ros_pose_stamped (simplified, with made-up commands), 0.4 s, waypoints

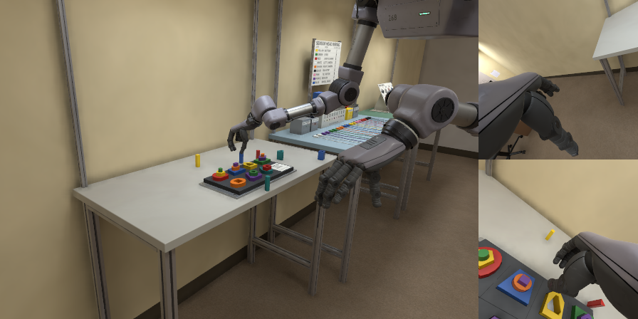R 473 -411 960, 6 -5 -100, 55 -83 7, 30, tips 15 24 124, 22 69 125, 5 69 125, -11 40 66, -27 37 59. L 493 358 1074, 12 3 -99, -98 18 -11, 96, tips 15 12 123, 26 -105 124, 5 -106 125, -16 -106 122, -40 -102 103. Base. Camera 885 847 1340, -30 -90 -31, -95 31 2
right_pose: {position: {x: 0.4727, y: -0.4111, z: 0.9600}, orientation: {x: 0.957, y: 0.287, z: 0.021, w: 0.030}}
right_gripper: {position: 0.0299}
right_thumb: {thumb_x: 0.0148, thumb_y: 0.0240, thumb_z: 0.1243}
right_index: {index_x: 0.0224, index_y: 0.0689, index_z: 0.1252}
right_middle: {middle_x: 0.0050, middle_y: 0.0689, middle_z: 0.1251}
right_ring: {ring_x: -0.0113, ring_y: 0.0403, ring_z: 0.0656}
right_little: {little_x: -0.0270, little_y: 0.0375, little_z: 0.0591}
left_pose: {position: {x: 0.4929, y: 0.3575, z: 1.0743}, orientation: {x: -0.638, y: 0.768, z: -0.027, w: 0.056}}
left_gripper: {position: 0.0960}
left_thumb: {thumb_x: 0.0150, thumb_y: 0.0120, thumb_z: 0.1231}
left_index: {index_x: 0.0259, index_y: -0.1054, index_z: 0.1244}
left_middle: {middle_x: 0.0050, middle_y: -0.1062, middle_z: 0.1253}
left_ring: {ring_x: -0.0161, ring_y: -0.1064, ring_z: 0.1217}
left_little: {little_x: -0.0397, little_y: -0.1020, little_z: 0.1032}
base: {forward: 0.0000, left: 0.0000, turn_left: 0.000}

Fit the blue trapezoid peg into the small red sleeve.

right_pose: {position: {x: 0.4088, y: -0.5402, z: 0.9498}, orientation: {x: 0.940, y: 0.340, z: 0.013, w: 0.030}}
right_thumb: {thumb_x: 0.0148, thumb_y: 0.0241, thumb_z: 0.1239}
right_index: {index_x: 0.0223, index_y: 0.0694, index_z: 0.1249}
right_middle: {middle_x: 0.0050, middle_y: 0.0690, middle_z: 0.1251}
right_ring: {ring_x: -0.0115, ring_y: 0.0403, ring_z: 0.0653}
right_little: {little_x: -0.0271, little_y: 0.0375, little_z: 0.0592}
left_pose: {position: {x: 0.4927, y: 0.3572, z: 1.0741}, orientation: {x: -0.638, y: 0.768, z: -0.027, w: 0.056}}
base: {forward: 0.0000, left: -0.0001, turn_left: 0.000}
